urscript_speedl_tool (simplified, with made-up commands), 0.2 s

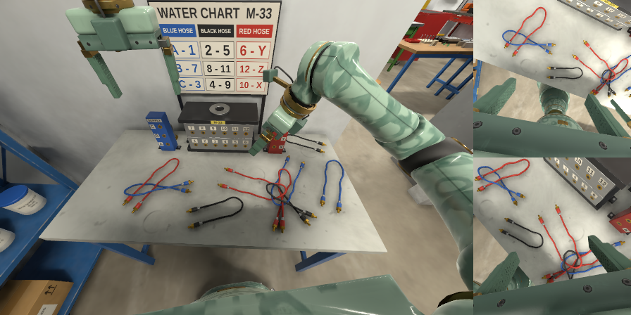R 76 288 329, -35 91 22, 55 1 83, 110. L -184 147 319, 0 100 0, 99 0 12, 110. Base. Camera 580, 0 75 67, 100 0 0

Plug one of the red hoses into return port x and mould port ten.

right: speedl(in_tool([0.000, 0.000, 0.000, 0.00, 0.00, 0.00]), a=5)
right: rq_move(0)
left: speedl(in_tool([0.000, 0.000, 0.000, 0.00, 0.00, 0.00]), a=5)
left: rq_move(0)
set_base([0.113, 0.105, -0.17])
